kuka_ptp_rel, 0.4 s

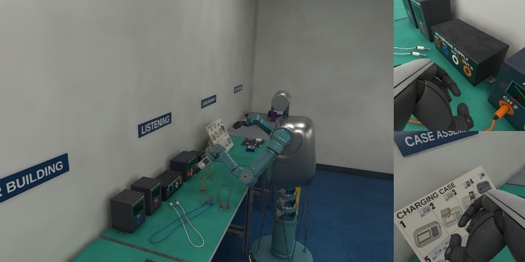R joints 12 48 11 131 26 -75 102, 521 -382 1086, 72 42 -55, 50 -87 0, 7, tips 18 31 106, 18 63 108, 6 44 74. L joints 35 21 -24 103 -1 -93 110, 592 255 923, 52 -32 -79, -29 -94 19, 7, tips 17 -31 107, 18 -63 108, 7 -43 72. Torso joints 315. Base. Camera -96 1973 1710, 36 -89 -26, -93 -38 1

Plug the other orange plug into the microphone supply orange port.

R: GRIP(7.7)
L: PTP_REL {A1 -12.48, A2 18.50, A3 14.57, A4 1.14, A5 37.40, A6 25.25, A7 -29.16}
L: GRIP(6.8)
